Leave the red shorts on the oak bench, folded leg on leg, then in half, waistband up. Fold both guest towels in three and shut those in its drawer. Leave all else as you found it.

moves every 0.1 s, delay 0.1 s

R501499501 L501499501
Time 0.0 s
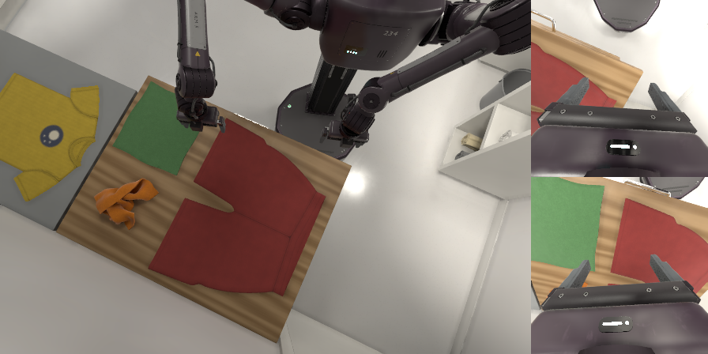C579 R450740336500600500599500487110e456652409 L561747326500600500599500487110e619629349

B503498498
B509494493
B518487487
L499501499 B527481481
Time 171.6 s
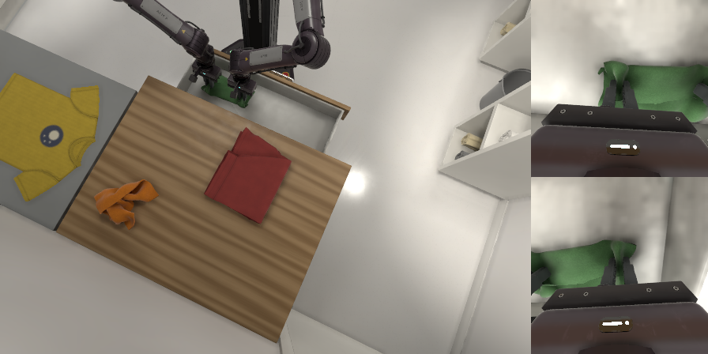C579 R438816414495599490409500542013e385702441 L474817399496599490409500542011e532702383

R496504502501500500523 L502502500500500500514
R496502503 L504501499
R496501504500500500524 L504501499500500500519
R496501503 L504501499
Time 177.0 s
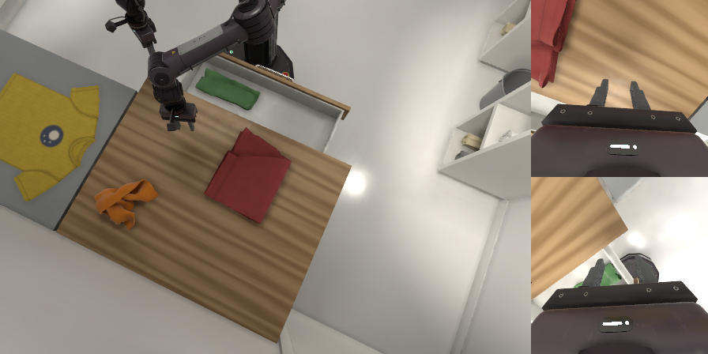C579 R393757415493598484443509581056e355665481 L427765345499599483400500510039e493678389

hold
hold
L502499501
L503499501
hold
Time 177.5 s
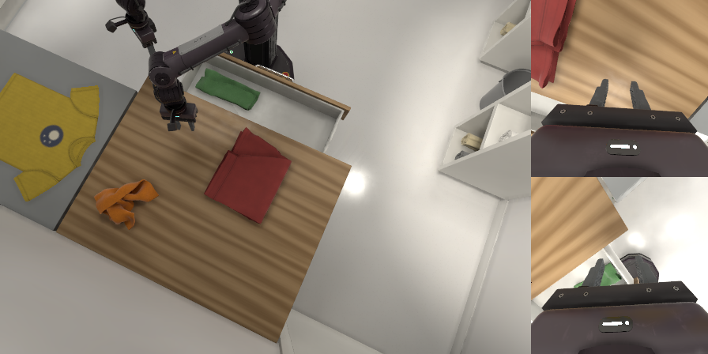C579 R393757415493598484443509581056e355665481 L427765345499598483400500510039e493677388

hold
hold
L502500501 B502500500
B507499500
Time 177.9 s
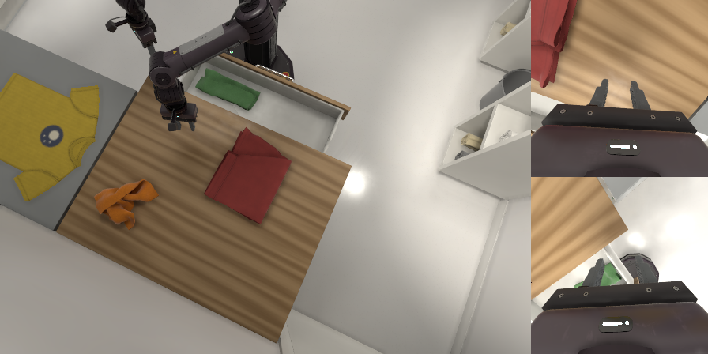C579 R393756415493598484443509581056e354665481 L428765345499598483400500510039e493677388

R501499500 B514497500
B521495501
B528494501
B533493501
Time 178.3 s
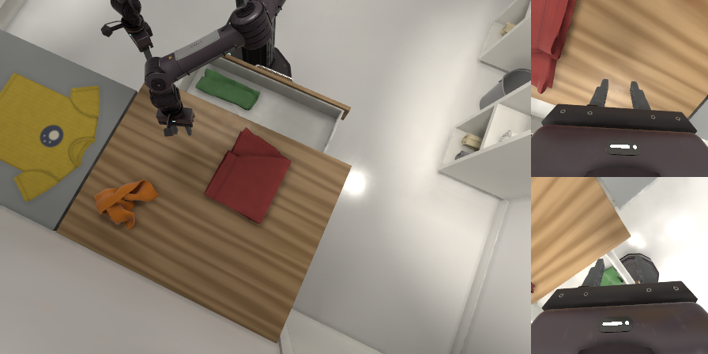C579 R389756410493598484442509581056e351665476 L424765339498598483400500510039e490678384

B538493500
B541492500
L502498501 B544491501
B545491501
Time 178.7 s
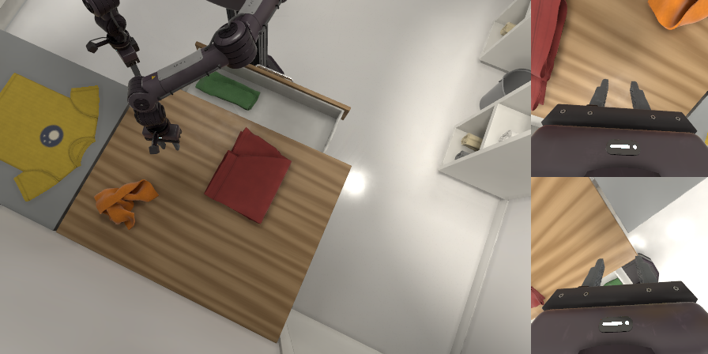C579 R378756395493598484442509581056e341665463 L413765325499598483400500509039e480678371

B545491501
B543491501
B540492501
B536493501
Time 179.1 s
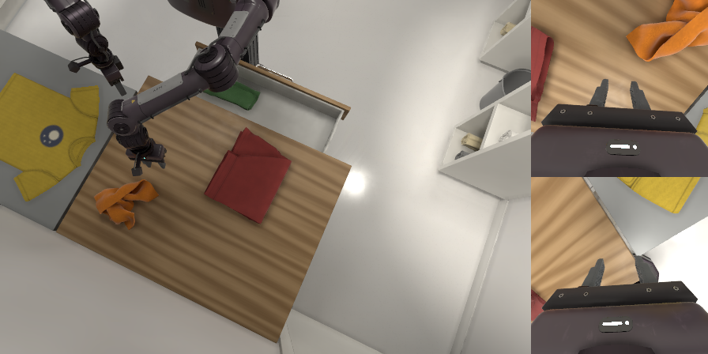C579 R365757377493598484442509581056e327665443 L400765307499598483400500509039e466677351

B532494500
B526494500
B519496500
B512497501
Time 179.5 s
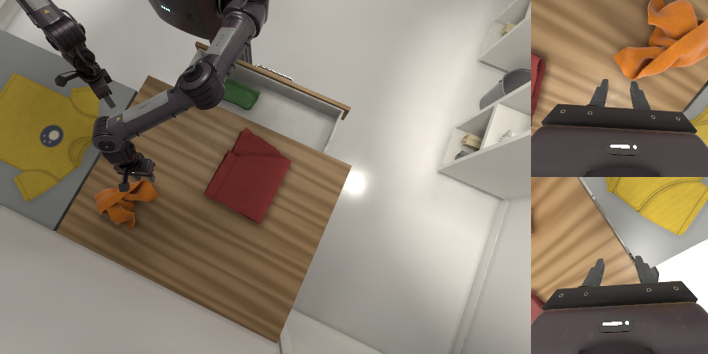C579 R358757367493598484442509581056e319665433 L393765297499599483400500509039e459677341

B505499500
hold
hold
hold
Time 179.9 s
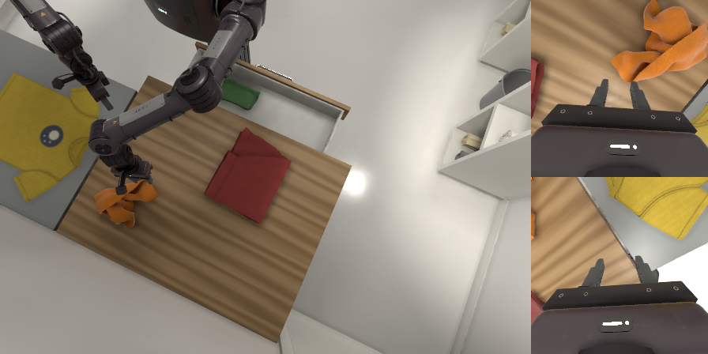C579 R358756367493598484442509581056e319665432 L393765296499598483400500509039e459677340

hold
hold
hold
hold
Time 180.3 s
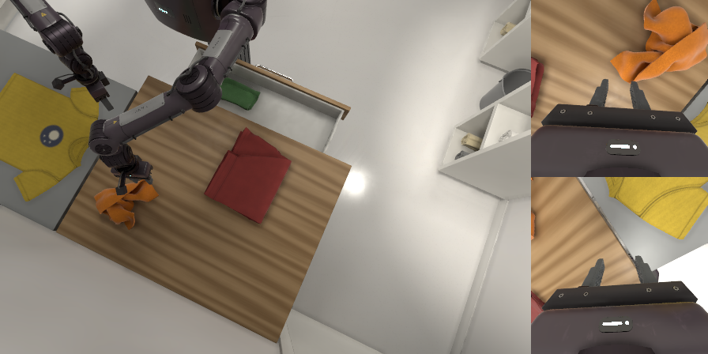C579 R357757366493598484442509581056e319665432 L393765296499598483400500509039e458678340

hold
L501504498501502500500
L499509494502504500500
L498515490503505500500
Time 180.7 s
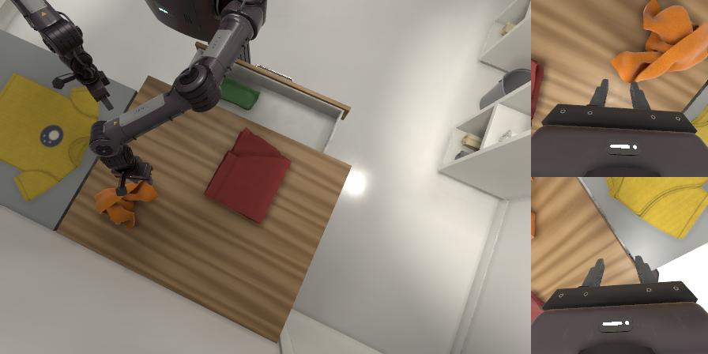C579 R358756367493598484442509581056e319665432 L392767295498599484401500511039e458678340

L497519489504506500500
L498521490503505500500
L498521492502504500500
L500521495501503500500
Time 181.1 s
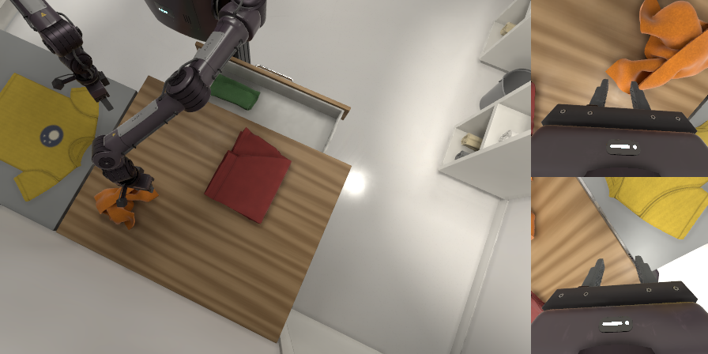C579 R357756366493598484442509581056e319665432 L390777290498599490402500519039e447688346

L500521498
L502520500
L502517501
L503513502
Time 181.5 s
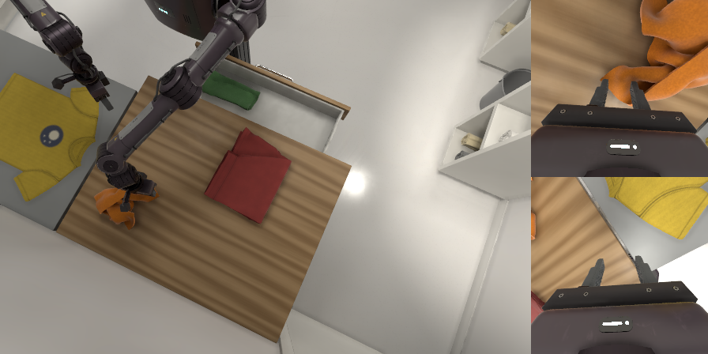C579 R357756366493598484442509581056e319665432 L390785288498599490402500521039e442695350

L502509503
hold
Le501501500
L503502503500500500496
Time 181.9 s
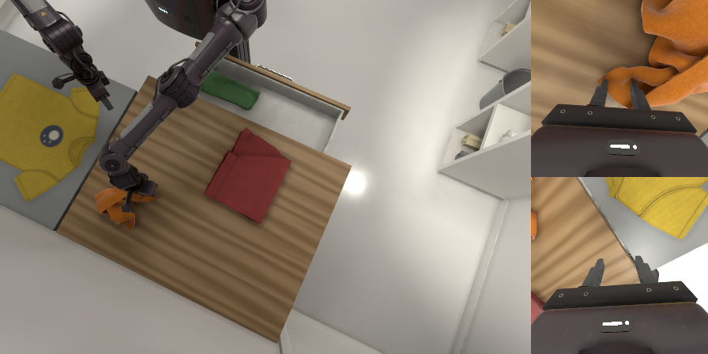C579 R358756367493598484442509581056e319665432 L389788288498599490402500521039e440699352

hold
hold
hold
hold
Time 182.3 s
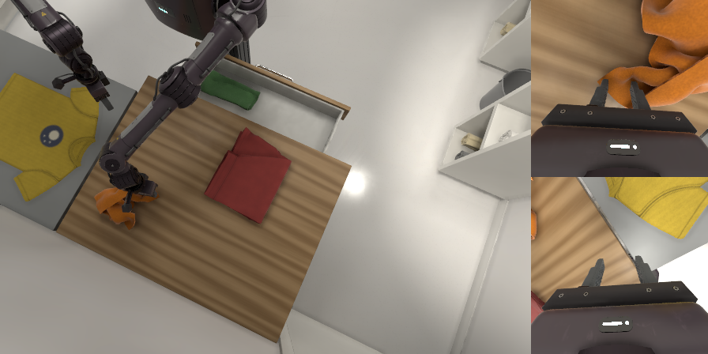C579 R357756366493598484442509581056e319665432 L389788288498599490402500521038e440699352

hold
L504502503500500500495
L503502503
L503502503500500500496
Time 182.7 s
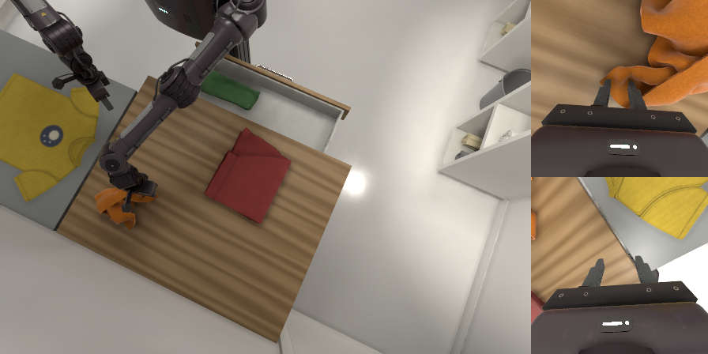C579 R357756366493598484442509581056e319665432 L389788288498599490402500521031e440699352

L502502503
L502502503500500500495
hold
L503502503500500500495e501500499
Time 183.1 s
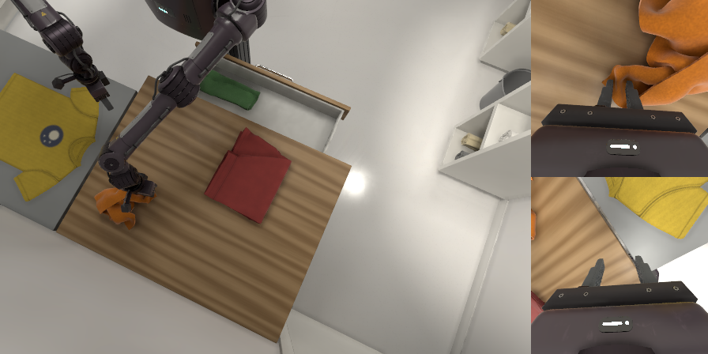C579 R357756366493598484442509581056e319665432 L389788288498599489402500521022e439699352

L502502503
L502502504500500500496
hold
L502502503501500500493
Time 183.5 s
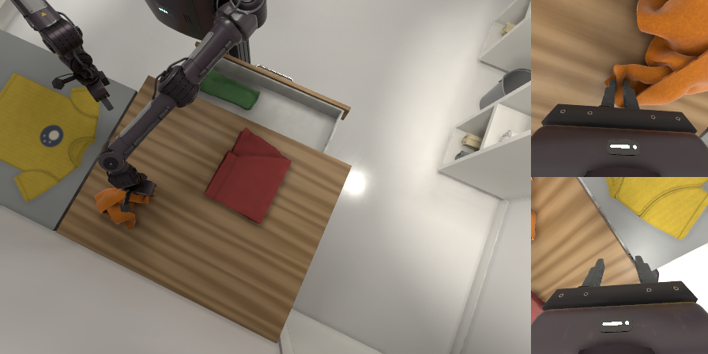C579 R357756366493598484442509581056e319665432 L388788288498599489402500521014e439699352

L502502504501500500493e500502502
L502502504
L501502503
Le500500500
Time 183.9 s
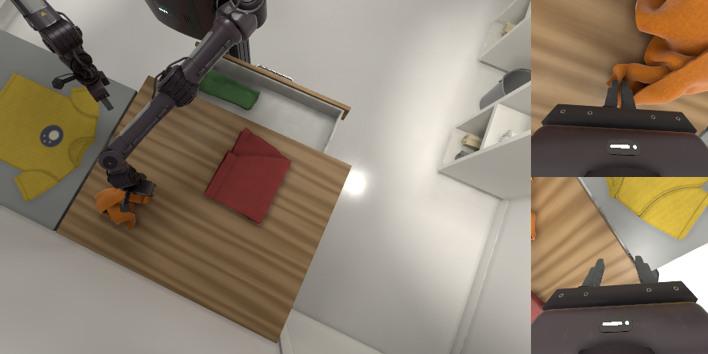C579 R357756366493598484442509581056e319665432 L388788288498599490402500521006e439698352

L502502504
hold
hold
R502497501498502499500 L504494505500497501500
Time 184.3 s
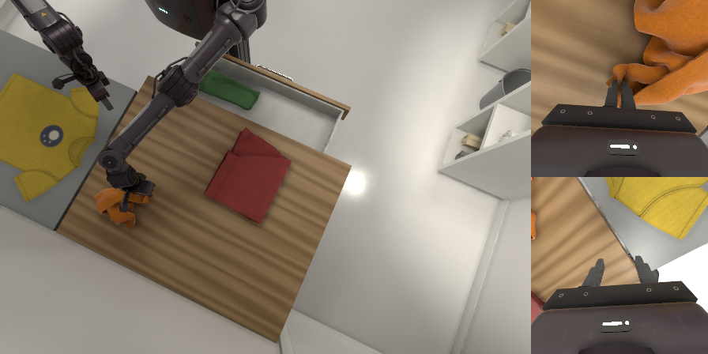C579 R358756366493598484442509581056e319665432 L387788289498599490402500521006e439697352

R504494502495505497500 L505484506499495502500
R505491502492507495500 L506472507499492503490
R506488502490509493500 L507463509499490504500
R506487502490510492500 L508460510499489504500
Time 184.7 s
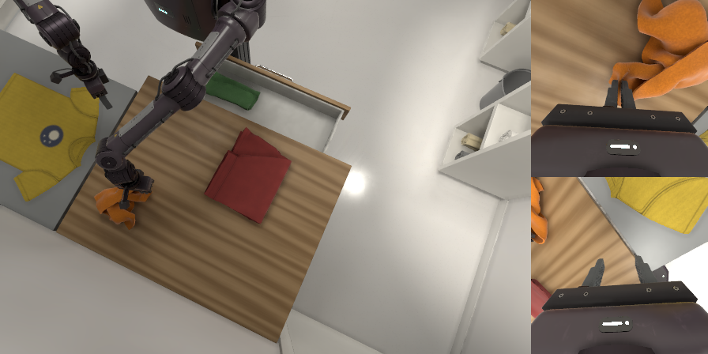C579 R358754367497597476450519584056e317667437 L388779290496599488401497512006e446689346

R504488501491511492500 L508462510500489503500
R503489499492511491500 L507465510501488502500
R503489498492511490500 L507467510501488502500
R504490499492510488500 L509468510500488502500
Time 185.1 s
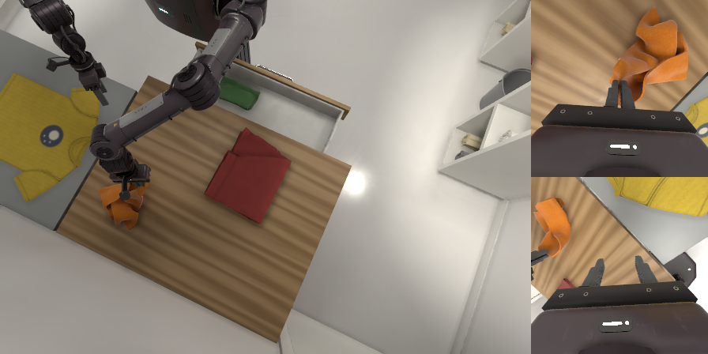C579 R360749367504593463468537587056e313671449 L391763294493599486400493494004e457677341

R505489499492510487503 L511468510500487503500
R505489500492510486500 L511468511500487503500e515482499
R504489499493509485504 L511469511501487502500e511480502
R503490499495508485500 L511470511501487502500e510478504
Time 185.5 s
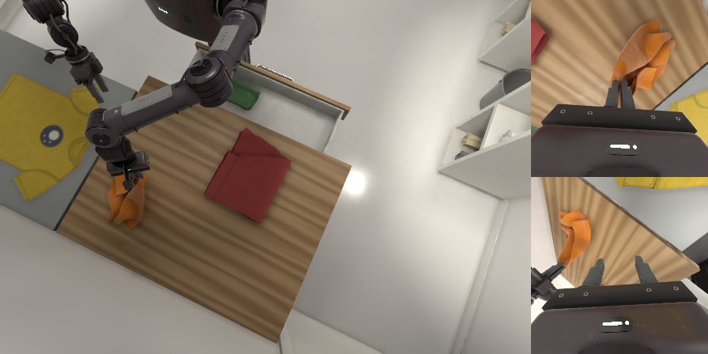C579 R361744366516585450491551585059e312677462 L395749299492599485404489476004e466668339

R503490499496508484500 L511471511501488502500e510475507
R504490500497508484500 L512471511500488502500e510473509
R505491500499507485503 L512470511500487502500e510476509
R505492500500507485500 L512470511500488502500e510478509
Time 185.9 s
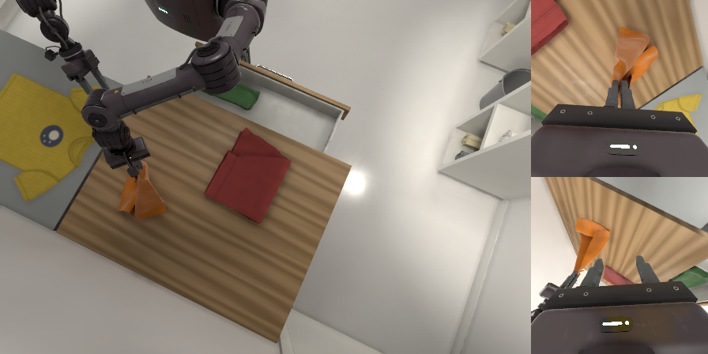C579 R362740366529577443514555582063e313683473 L399736303492598483410486458004e472657342

R504492500502506485500 L512471511501488502500e510480510
R504492500503505485500 L511471511501488503500e510479512
R504492500502505485500 L511471511500488503500e511481511
R504492499502506485500 L512471511500488503500e511483510
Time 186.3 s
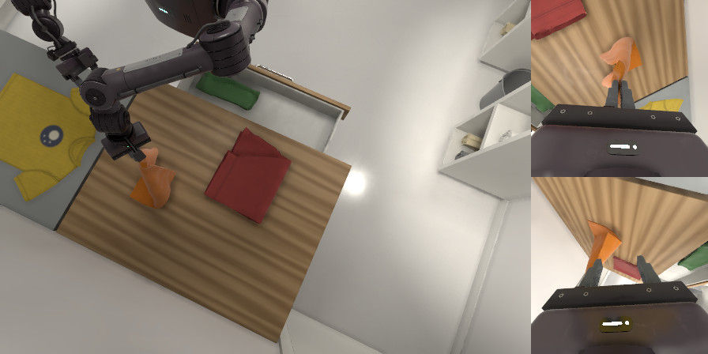C579 R364737365541571442534547581063e314685477 L403723308491598482420483442004e478647346

R504492499503506485503 L512471511500488503500e510482513
R504493499503505484500 L512471511500488503500e509482514
R504493499502505484504 L512472511500488503500e509482516
R504493499502505484500 L512472512500489503500e509485514
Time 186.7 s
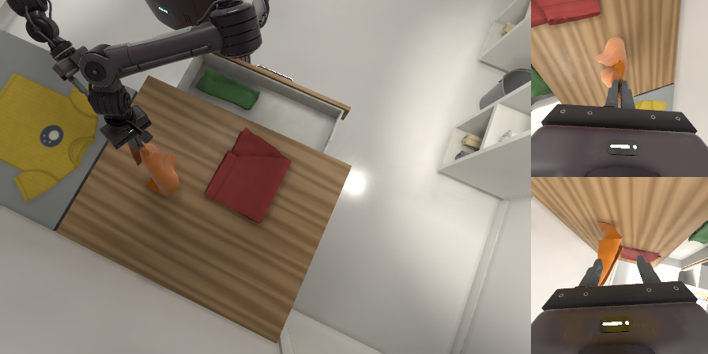C579 R365733364553560440553532579064e315687481 L409709313490598480435479427004e486636354

R504492498502504483505 L512472512500489503500e510487513
R504492497502504483500 L512473511500489503500e509486515
R504493498503504483500 L513474511500489503500e508485518
R503494498502504485500 L512476511500489503500e508488515
